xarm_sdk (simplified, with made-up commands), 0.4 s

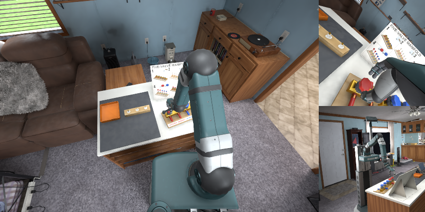R 529 95 930, 0 0 -100, 99 17 0, 49, tips 15 15 124, 24 79 125, 6 79 125. Base. Head 0 56. Camera 11 173 1744, 56 0 -83, 0 -100 0
arm.set_servo_cartesian([529.1, 95.0, 929.6, -179.9, 0.0, 99.6])
arm.set_gripper_position(436)
arm.move_thumb(14.9, 15.0, 124.2)
arm.move_index(23.5, 79.1, 125.3)
arm.move_middle(6.0, 79.3, 125.1)
base.move(0.0, 0.0, 0.0)
head.move(0.0, 56.1)

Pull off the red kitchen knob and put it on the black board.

arm.set_servo_cartesian([529.0, 95.2, 907.9, -180.1, 0.0, 99.6])
arm.set_gripper_position(309)
arm.move_thumb(15.4, 22.3, 124.3)
arm.move_index(23.5, 71.7, 125.4)
arm.move_middle(6.0, 73.6, 124.6)
head.move(-0.2, 56.1)
